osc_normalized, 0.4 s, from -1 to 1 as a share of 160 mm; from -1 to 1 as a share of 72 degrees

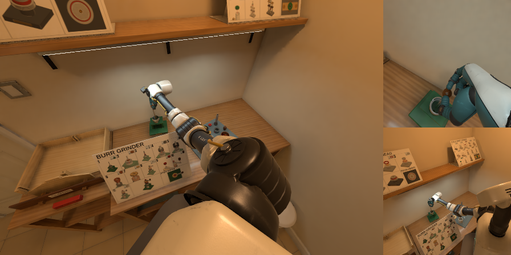R 637 -461 219, 15 29 -95, 89 -45 0, 6, tips 18 31 107, 18 61 108, 6 44 68, -10 41 61, -21 40 55. Base. Head -55 49. Camera 38 -69 772, 38 -54 -75, -82 -58 0

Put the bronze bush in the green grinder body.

[0.004, 0.000, -0.043, 0.000, 0.000, 0.000, 0.94, 0.000, 0.000, 0.000, 0.000, 0.000, 0.000, 0.000, 0.000, 0.000, 0.000, 0.000, 0.000, 0.000, 0.000, 0.000, 0.000, 0.000, 0.000, 0.000, 0.000]
